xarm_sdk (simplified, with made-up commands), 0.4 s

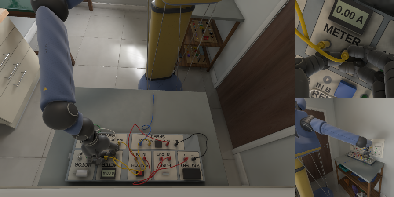R 811 -593 36, 22 13 -97, 17 -98 -9, 0, tips 0 -13 159, 15 14 162, -15 -1 157. Base. Camera 961 -482 793, -49 17 -86, 21 97 8
arm.set_servo_cartesian([811.3, -593.1, 36.3, -174.6, -13.6, 8.3])
arm.set_gripper_position(0)
arm.move_thumb(0.0, -12.7, 158.7)
arm.move_index(15.2, 13.6, 161.9)
arm.move_middle(-15.2, -0.8, 157.2)
base.move(0.0, 0.0, 0.0)

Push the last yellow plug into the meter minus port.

arm.set_servo_cartesian([806.2, -596.1, 70.1, -174.6, -13.4, 8.2])
arm.set_gripper_position(140)
arm.move_thumb(0.0, -28.4, 159.2)
arm.move_index(15.2, 28.4, 160.8)
arm.move_middle(-15.2, 19.8, 159.1)
